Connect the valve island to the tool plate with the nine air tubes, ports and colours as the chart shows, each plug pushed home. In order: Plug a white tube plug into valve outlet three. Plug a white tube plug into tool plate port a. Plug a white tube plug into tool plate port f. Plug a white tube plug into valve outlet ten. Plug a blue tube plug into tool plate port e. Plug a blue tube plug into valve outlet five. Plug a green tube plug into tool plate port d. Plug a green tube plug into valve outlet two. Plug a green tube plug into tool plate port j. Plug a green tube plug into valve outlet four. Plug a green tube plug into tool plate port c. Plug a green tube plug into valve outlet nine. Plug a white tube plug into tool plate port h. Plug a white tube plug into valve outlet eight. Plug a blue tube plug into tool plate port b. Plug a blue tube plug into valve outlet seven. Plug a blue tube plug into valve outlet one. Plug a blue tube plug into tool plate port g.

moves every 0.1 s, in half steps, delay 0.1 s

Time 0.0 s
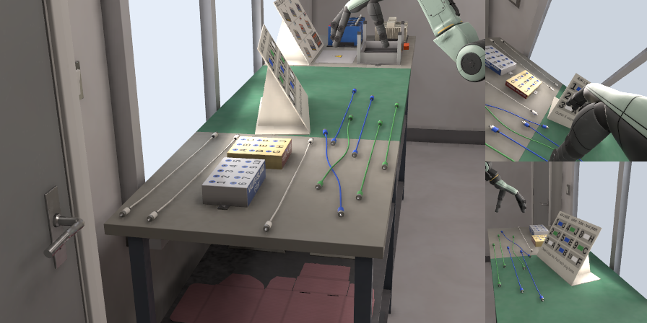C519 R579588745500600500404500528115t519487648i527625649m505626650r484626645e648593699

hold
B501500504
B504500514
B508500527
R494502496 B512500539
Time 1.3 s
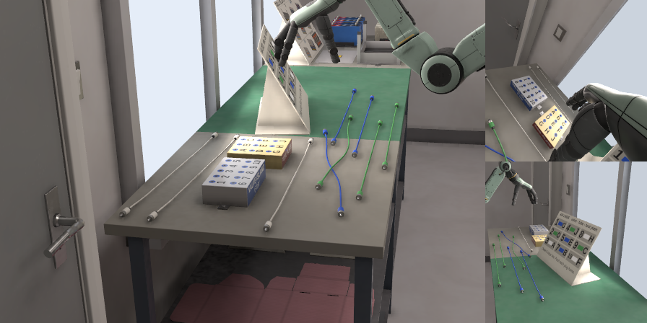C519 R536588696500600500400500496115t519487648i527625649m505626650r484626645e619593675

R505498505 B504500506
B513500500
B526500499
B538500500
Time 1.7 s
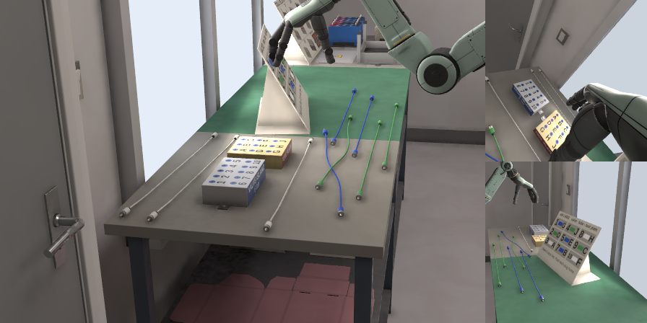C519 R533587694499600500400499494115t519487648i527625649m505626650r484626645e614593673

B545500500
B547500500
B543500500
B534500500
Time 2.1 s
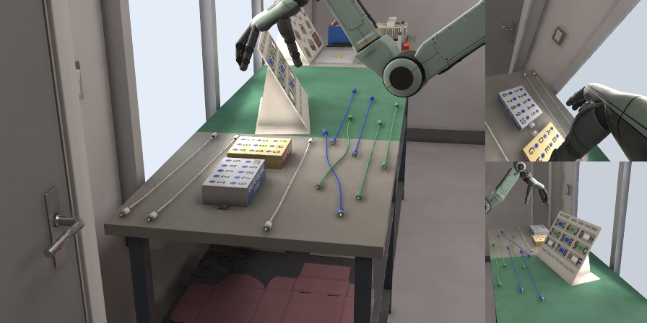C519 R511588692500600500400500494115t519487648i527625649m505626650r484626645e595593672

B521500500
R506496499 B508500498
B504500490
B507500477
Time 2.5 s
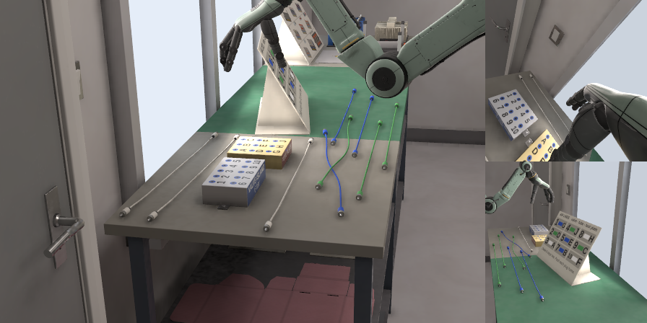C519 R503588692500600500400500495115t519487648i527625649m505626650r484626645e585593671

R501500504 B511500464
B515499454
B517499448
R500500502 B517499447
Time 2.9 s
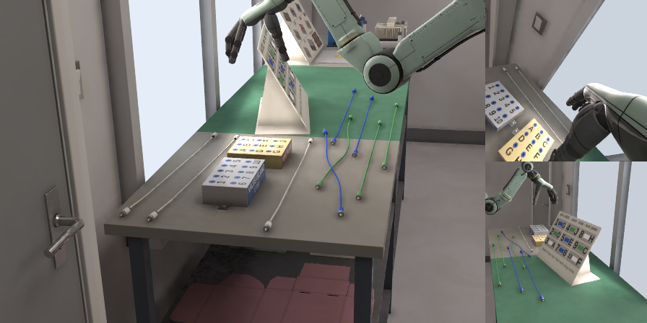C519 R506588713500600500400500507115t519487648i527625649m505626650r484626645e585593680

B516499449
B514499455
B511500466
B507500480
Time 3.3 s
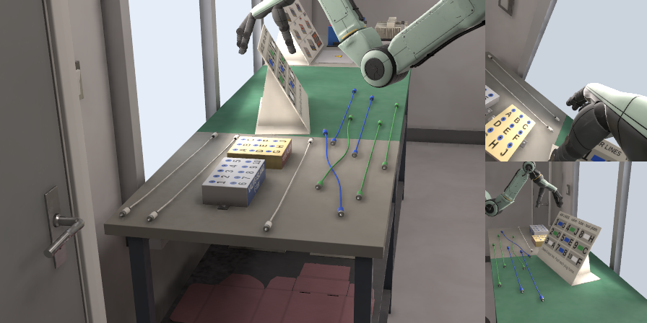C519 R513588737500600500402500522115t519487648i527625649m505626650r484626645e586593694

hold
R499498494
hold
hold
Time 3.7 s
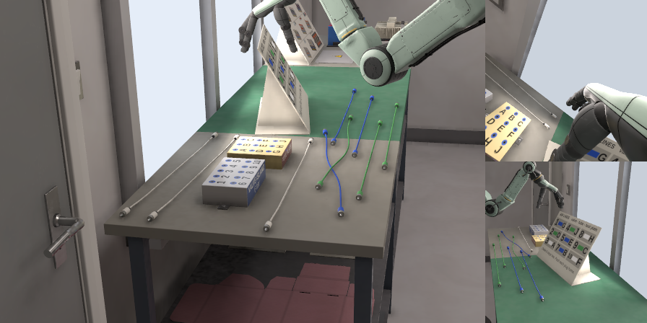C519 R514588740500600500403500524115t519487648i527625649m505626650r484626645e586593697

hold
R501500502
hold
hold
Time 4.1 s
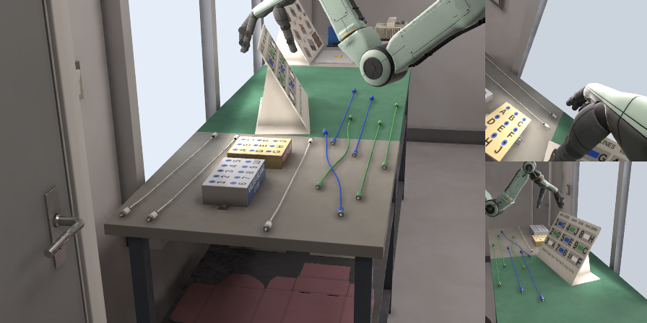C519 R514588740500600500403500524115t519487648i527625649m505626650r484626645e586593697

hold
hold
hold
Ri498500500m500489500r500496501
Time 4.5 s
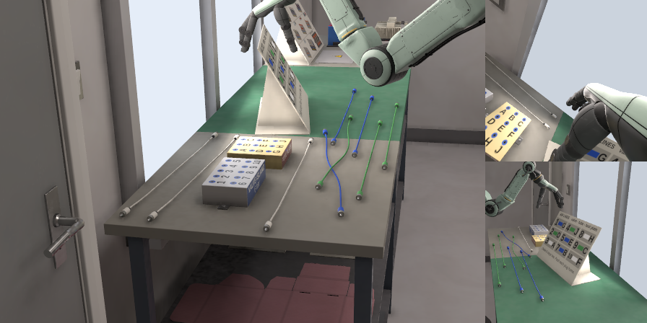C519 R514588740500600500403500524115t519487648i527625649m505626650r484626645e586593697

Ri496500500m500459491r499473499
Ri494500499m501435465r501433476
Ri494500499m503444447r503431446
Rm501471456r503457440
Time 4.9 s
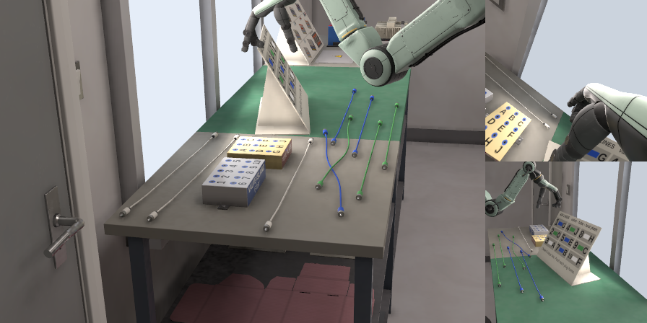C519 R514588740500600500403500524090t519487648i522624649m507569627r484573633e586593697

Rm500493480r502489460
Rm501498492
Rm501500494r500500495
hold
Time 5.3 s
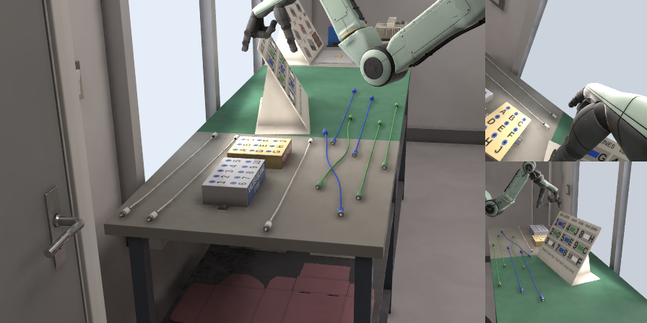C519 R514588740500600500403500524083t520487647i519625648m507552593r487548581e586593697

hold
hold
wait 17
R491508485498500501500t500502501i500491502
R478518468496502502500t500506501i500488502
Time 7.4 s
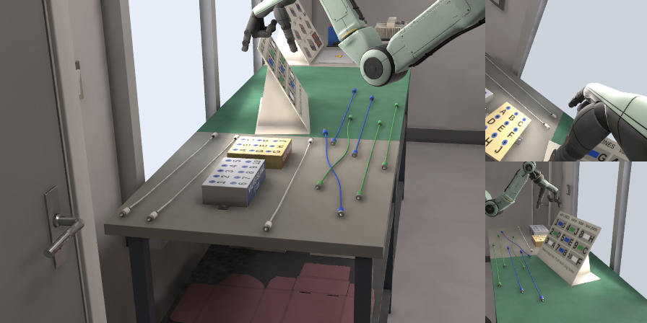C519 R514588740500600500403500524083t520487647i519625648m508553590r486548580e586593697

R465530448492502502500t500509501i500486501
R455538433490502502500t500511501i500489500
R446544422488502503500t500509501i500490500
R442548414488504503500t500506499i500490495
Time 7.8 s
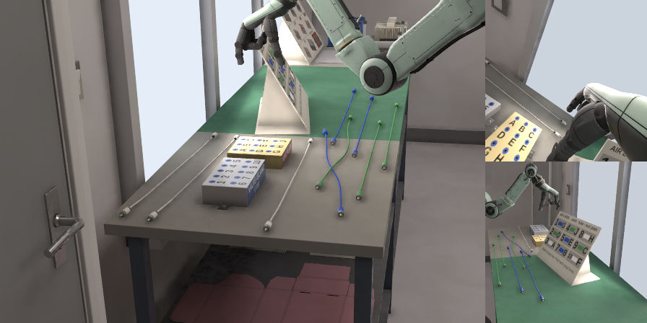C519 R505595727498600493403500525062t520499651i519607650m508553590r486548580e585597690

R441548413488504503500t500505498i501489489
R443548412486504504500t500507499i502490484
R443546412487504506500t500508499i502491486
R443546412489502505500t500509495i502492492
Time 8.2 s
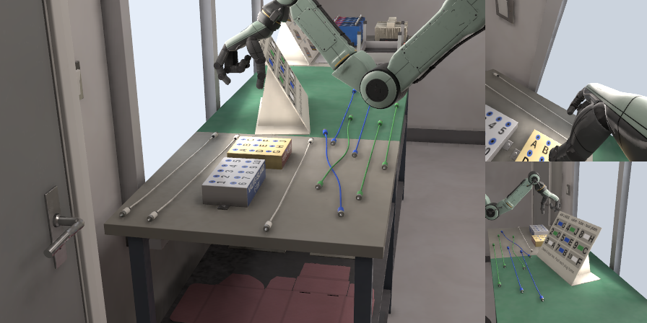C519 R492606707496599484404501528047t520506649i521592636m508553590r486548580e583602679

R443546412489502505500t500510488i501491497
R442544410487504506500t502511482i501494499
R444544409489504505500t502510485i501495500
R444544409489502505500t501510492i500497500
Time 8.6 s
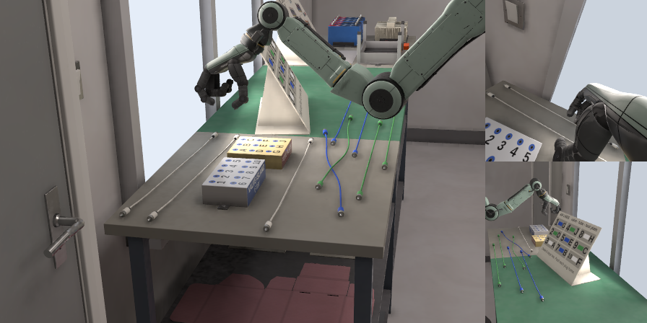C519 R479616686493597475405501530028t521521634i523582630m508553590r486548580e582606668

R444542409489502505500t500510497
R444542409489502505500t500508499i500499500
R444544409490502507500t501500499i501495498m500500499r500500499
R444544409488502508500t501497500i500499500m500499500r501500500
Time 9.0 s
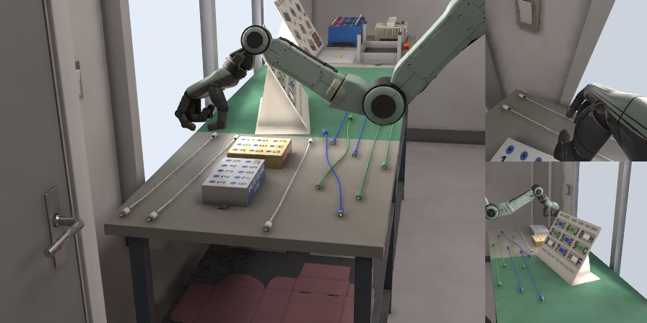C519 R467626665490594467405501531015t522532628i523580631m508553590r486548580e580607659

R444542409487500506500t500500501i500501500
R445540411489500505500t500501500i500499500
R447540414490502507500t500507498i501494498m500500497r499501497
R448540418490502507500t500502500i500501501m500501500r499500500
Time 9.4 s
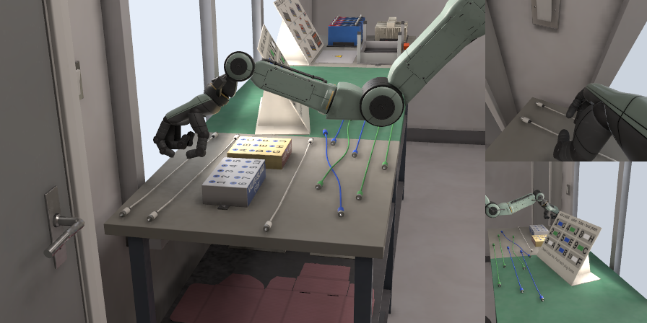C519 R455635644487590459405501531015t522531629i523578630m508552590r487548579e576605652

R457538432491500504500
R469538448495500503500t500499501i499504501
R479534465497502504500
R489528481
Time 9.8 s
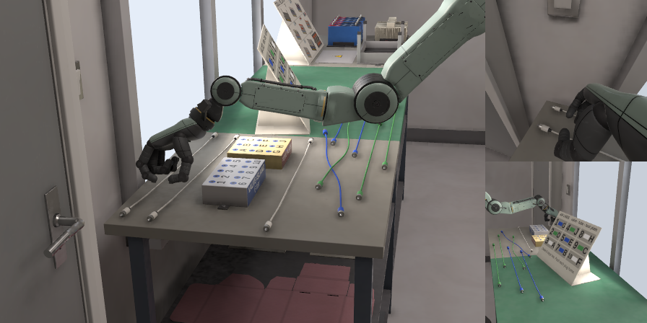C519 R446644629486588454405501531014t522533629i523579631m508553589r486548579e571601646

R496516491
hold
hold
hold
hold
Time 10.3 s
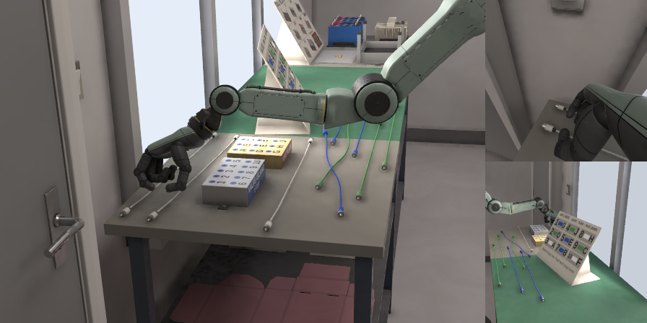C519 R446647627485588454405500532014t522533629i523579630m508553590r486548579e570601645

R492512484
R486524469500502500500
R484530466500504500500
R486532471t500502500i500498500
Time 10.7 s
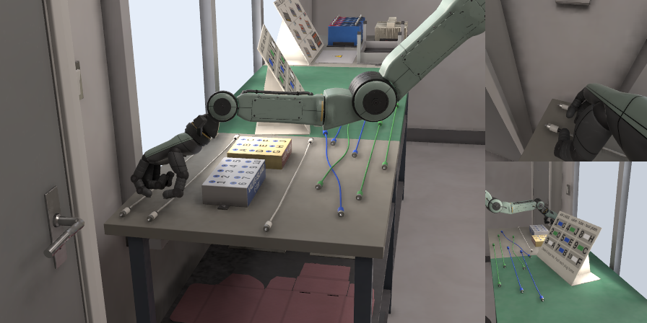C519 R443651623484588454406500533014t522533629i523579630m508553590r486548579e569599643

R492528482499502503500t500501500i500499500
R495522489499502503500t500506498i501494498m500499498r500501498
R497518493t500502500i500498500m500499500r500500501
R497514495t500503499i500497499m500500499r501500500
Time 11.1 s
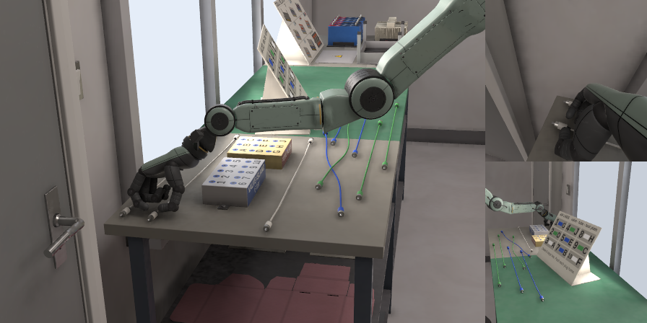C519 R442657619483587454406500534009t522536628i524576629m508552589r486549578e566597641

R499508498t501506498i501494498m500500497r500500497
R500502500t500499501i500501501m500500501r500500501
Rr500500501
hold
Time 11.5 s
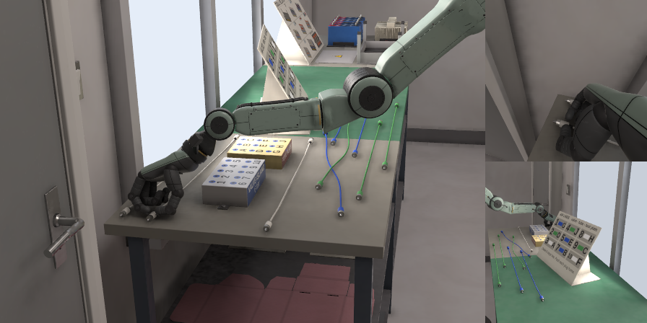C519 R441658619483587454406500534005t523539628i524574630m508552588r486548579e566596640

hold
hold
hold
hold
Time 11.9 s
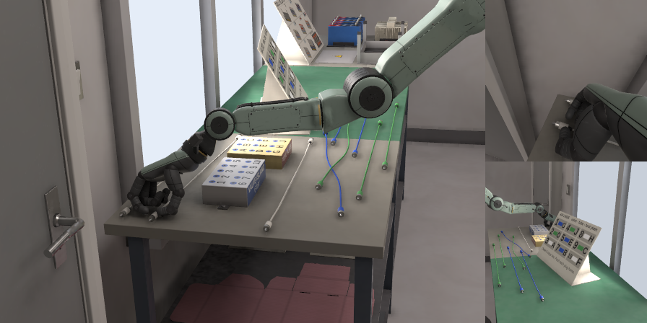C519 R441658619483587454406500534009t522536629i524576631m508552590r487548579e566596640

hold
R500502500
R500506500
R500508500
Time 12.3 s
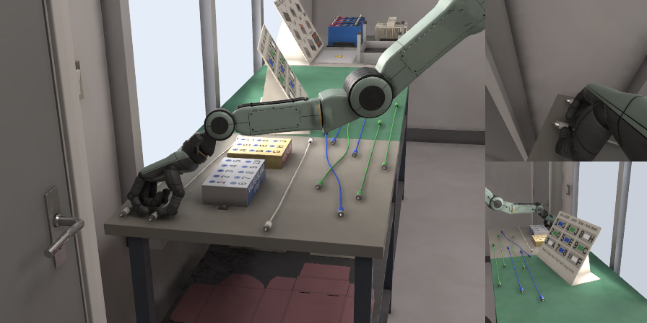C519 R441659619483587454406500534009t522536629i524576631m508552590r487548579e566596640

R500510500
R500510500
R500512500
R500500500t499500500
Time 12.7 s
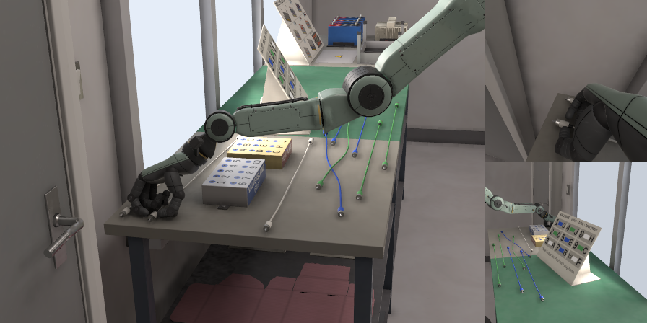C519 R441659619483587454406499534009t523536628i524576631m508552590r487548579e565595640

hold
hold
hold
Rt499500501
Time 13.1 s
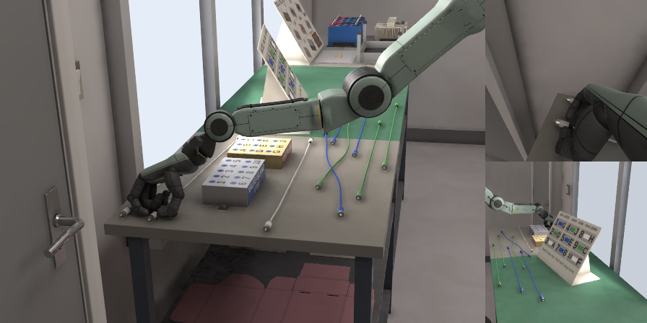C519 R441659619483587454406500534009t523536628i524576631m508552590r487548579e565596640

hold
hold
hold
hold
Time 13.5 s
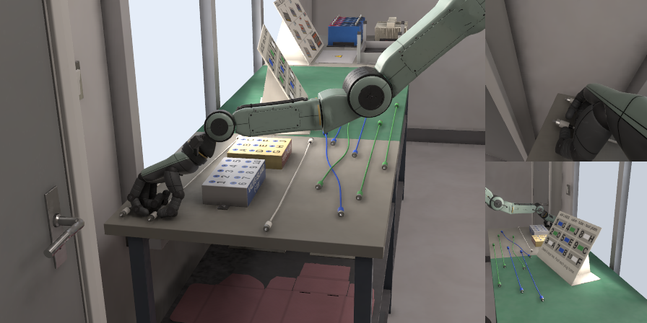C519 R441659619483587454406500534009t522536629i524576631m508552590r487548579e565596640

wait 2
R500504500
Rt500501500i500498500
Rt500504500i500495500
hold
Ri501495500
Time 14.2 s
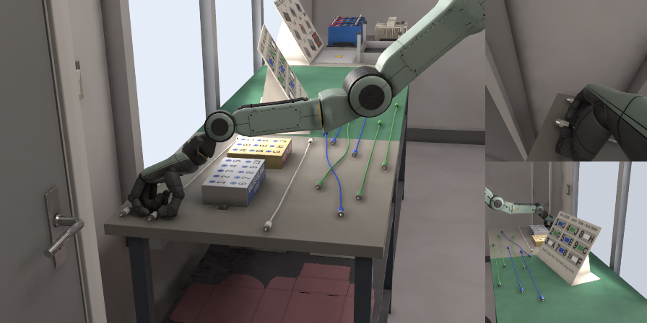C519 R441659619483587454406500534006t523538629i524574631m508552590r487548579e565596640

Ri501495500
Rt499501500i500495500
Rt499501499i500497498
Rt500508496i501492495m500500497r500500497
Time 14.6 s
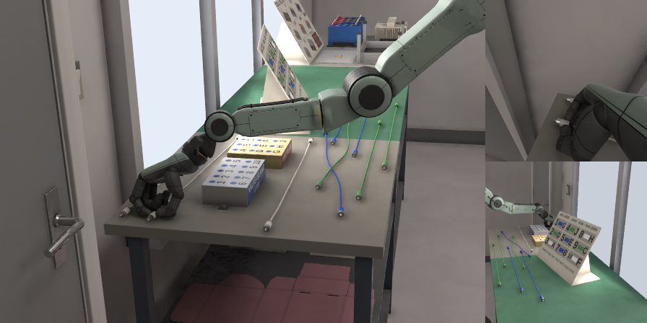C519 R441659619483587454406500534001t523540629i524569631m508552590r487548579e565596640

Rt501514492i503487491m500499496r500500496
Rt502515492i503486491
Rt502517493i503485492m500500496r500500497
R500494500t501513495i502488495m500500496r500500497
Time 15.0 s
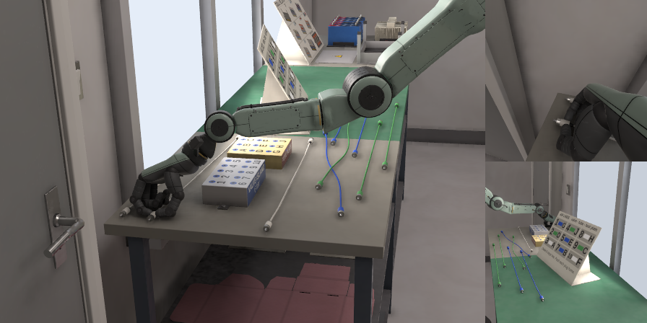C519 R441660619483587454406500534000t523541627i525567629m508551586r487548576e565596640

R500484500t501509496i501491496m500500496r500500497
R499472498t501506497i501493497m500500496r500501497
R500466500m500500496r500501497
R500476500t501507497m500500496r500501497
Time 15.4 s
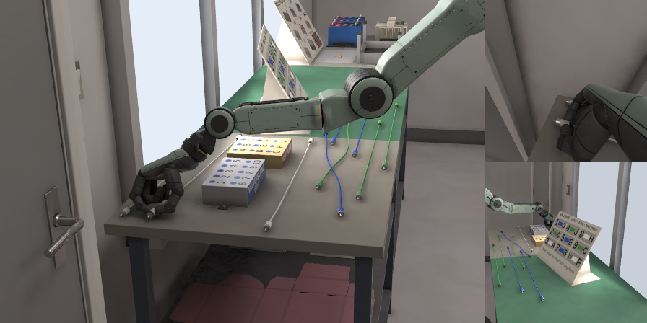C519 R441656619483587454406500534000t523541628i525568631m508552581r487549572e566597640

Rm500501497r500501497
hold
hold
R505494506505492497500m500502499r499502499
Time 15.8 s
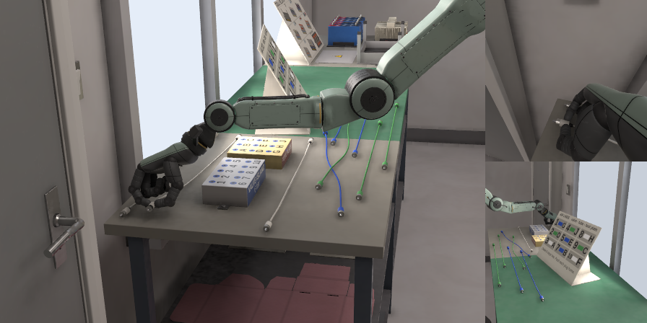C519 R441653619483587454406500534000t523541628i526568631m508552577r487550568e566597640

R512488516514484496500
R517482527523476493500t501508497i501492496
R523478531530466493500t501507497i500493496
R526474536535460495500t501508496
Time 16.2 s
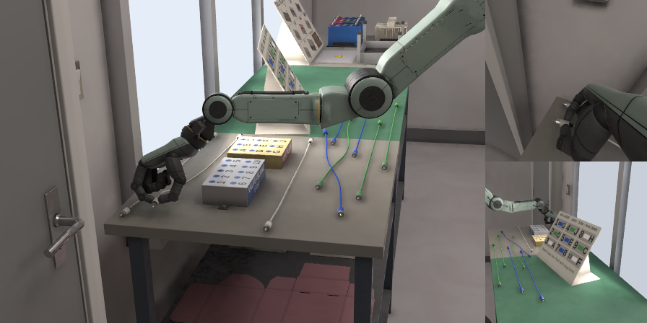C519 R444651623490592462403499524001t523541628i526568631m508554576r486552567e566596642

R530474541540458497500t501510495i501491495
R532472540540456501500t502512494i502489494
R531474538540456506500t502513494i503488493
R534476539541456507500t502515493i503486492
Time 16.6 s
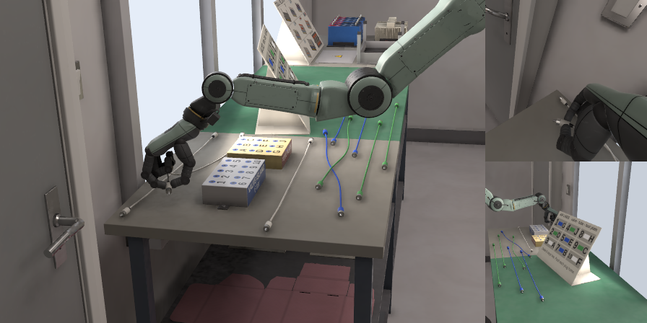C519 R451646632499599489400498492000t523541628i525567631m508554576r486552567e567597644

R535476537540456510500t502517492i503485491
R538476533540458514500
R541476532540458519500t502518491i502483490
R542476529537458522500
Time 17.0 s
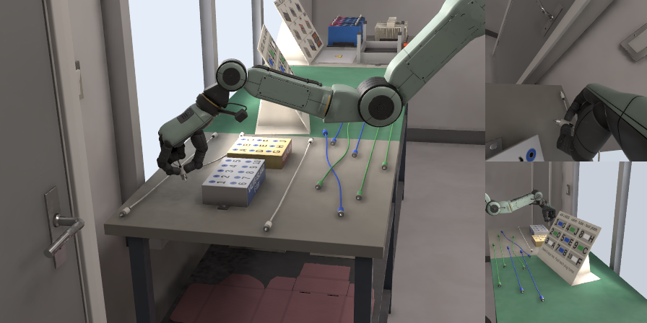C519 R458640642488598518409496459000t523542628i524567631m508554576r486552567e574604645

R543476526533460524500
R547476525532460527500
R547476525530460532500
R549474524528460536500
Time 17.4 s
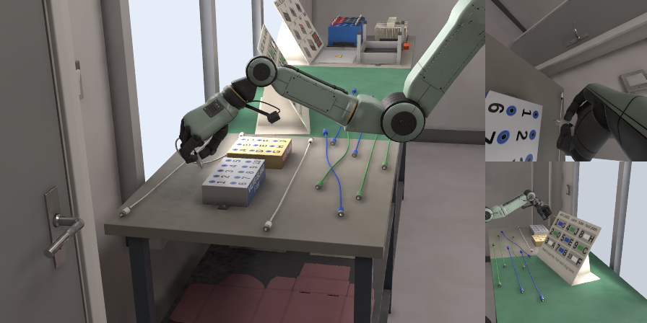C519 R466634649461585535428495431000t523542629i525568631m508554576r486552567e588614646

R549474524525462535500
R547476520521464536500
R542480520517464536500
R531502519514470531500
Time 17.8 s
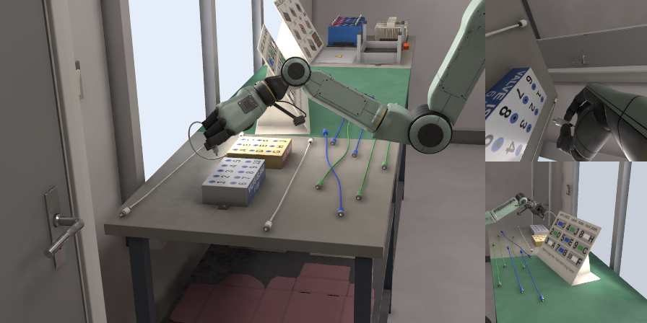C519 R476627653429563533453493412000t523542629i525568631m508554576r486552567e606622649

R514526516510478526500
R501538511505486515500t503517491i503484490
R493536508501494506500t502515492i502485491
R491524504t502511495i502489495m500500499r500500499
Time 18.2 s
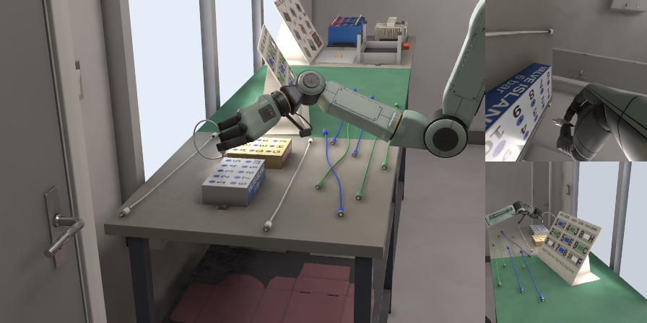C519 R479630656414546523471493405000t523542629i525568631m508554576r486552567e614625650

Rt501508496i500492496
Ri498491495
Rt502508496
hold
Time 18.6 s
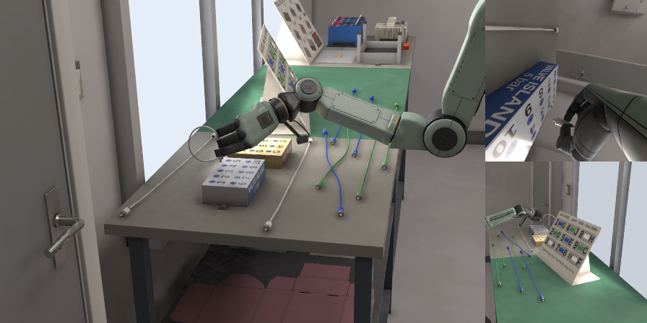C519 R478633657413545522471492404000t523542629i524567631m508554575r486552566e614625650

hold
hold
hold
hold
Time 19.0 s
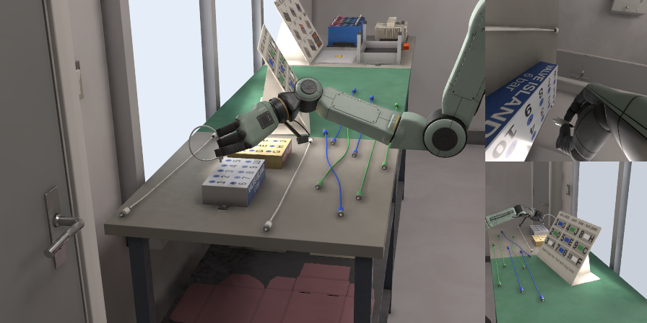C519 R478633657414545522471492404000t524542629i524567631m508554575r486552566e614625650

hold
R498510501506500504500
R498520501510502507500
R499520498507502506500
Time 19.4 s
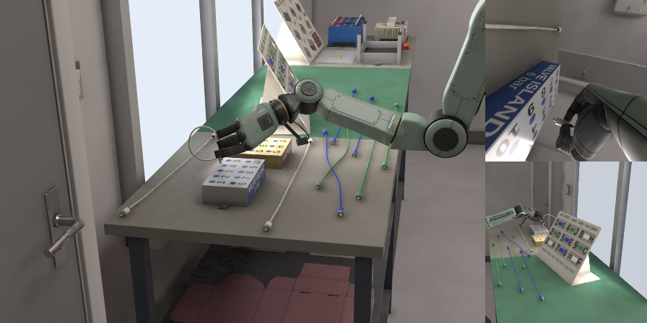C519 R478635657413543524471495404000t524542629i524567631m508554575r486552566e614625650

R499516498504500505500
R500514500
R500512500
R500512500
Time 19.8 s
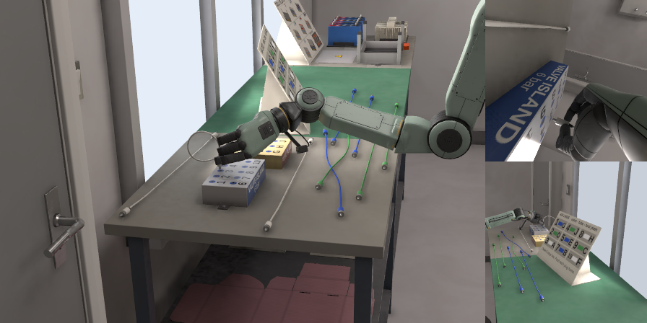C519 R477638657412540525471496404000t524542629i524567631m508554575r486552566e616626649

R500512500
R500508500
Rt501510495i502490495m500500501r500500501
Rt501512495i502489494
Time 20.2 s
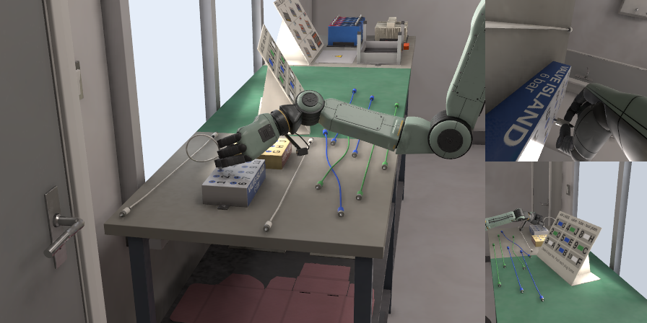C519 R478639657412540525471496404000t523541628i524567631m508554575r486552566e616626649

Rt502514494i503487493
Rt502515493i503486492
Rt503517491i503484490
Ri500482488
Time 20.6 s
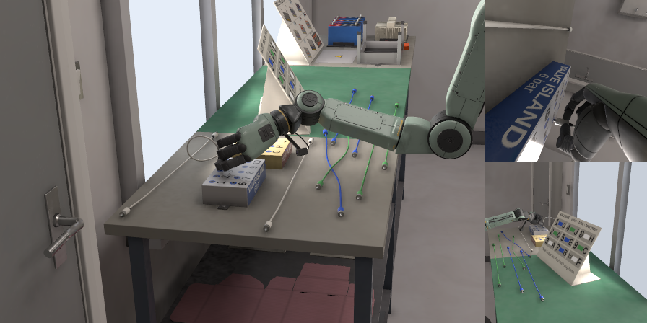C519 R477639657412540525471496404000t523542629i528568632m508554576r486552567e616626649

Rt503517491
Ri503483490
hold
hold
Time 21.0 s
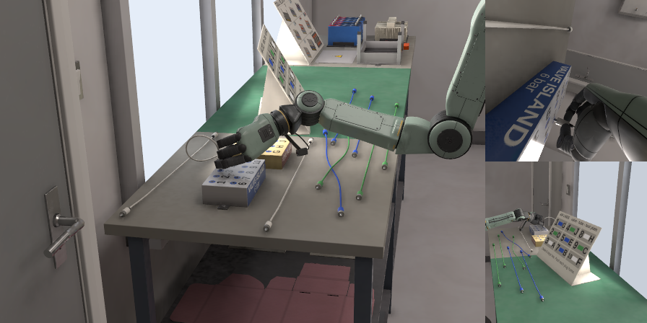C519 R477639657412540525471496404000t523542629i525567631m508554576r486552567e616626649

R501508502
R501516502
R502522504
R502526504
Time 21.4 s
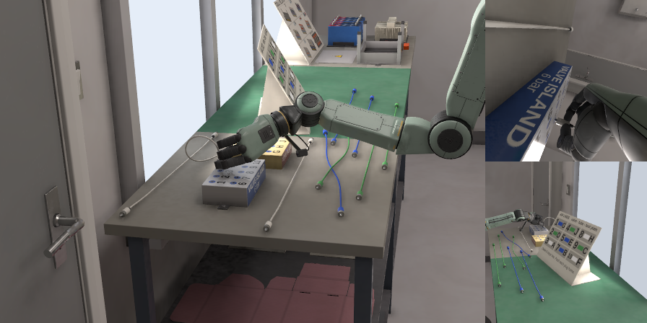C519 R477640657412539525471496404000t522542628i525568631m508554576r486552567e616626649

R502530504
R501534502
R499528503t503517491i503482489
R499526503
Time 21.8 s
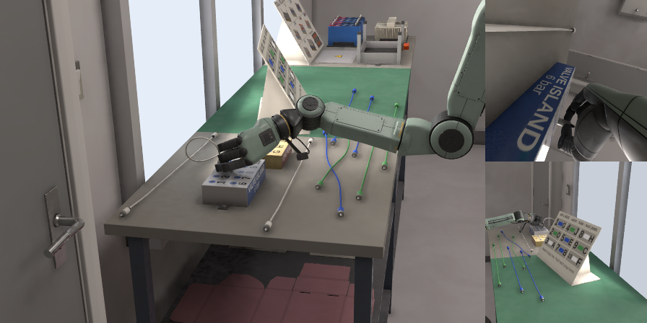C519 R478642657411539525471496404000t520543628i525568631m508554576r486552567e617626649

hold
R499524503
hold
R498514501
R497502499t504515492i503484490
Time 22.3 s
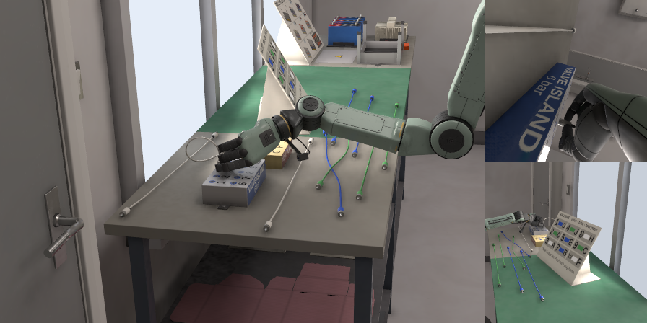C519 R478642657411539525471496404000t519543628i524568631m508554576r486552567e617626649

R497498499t502507497i502492496
Rt499500500i499500500
Ri498501500
Rt499499500
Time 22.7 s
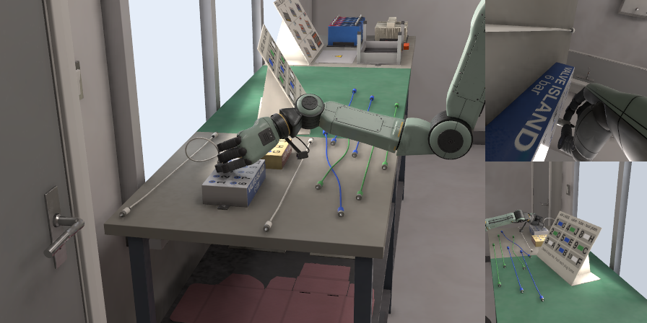C519 R478642657412540525471496404000t520542628i525568632m508554576r486552567e617626649

Ri500501500
Rt500498499i499502499
Rt500494499i498507499m500499502r500499502
Rt502493500i499508499m500499506r500498506
